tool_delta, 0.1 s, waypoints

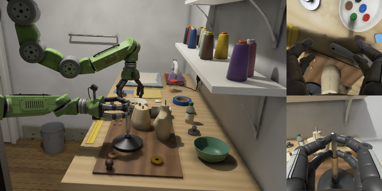R -51 340 823, 100 -1 -5, -5 2 -100, 4, tips 18 -11 144, 18 9 143, -18 10 143, -18 -11 144. L -55 407 1162, 0 100 0, 92 0 40, 89, tips 18 53 147, 18 -53 147, -18 -53 147, -18 53 147. Base. Camera 1410, 1 33 94, 100 -4 0

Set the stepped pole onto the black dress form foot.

R491500502500500500496t500527484i500464476m500462474r500538474 L500500500500500499501t500500500i500500500m500500500r500500500 B500501500
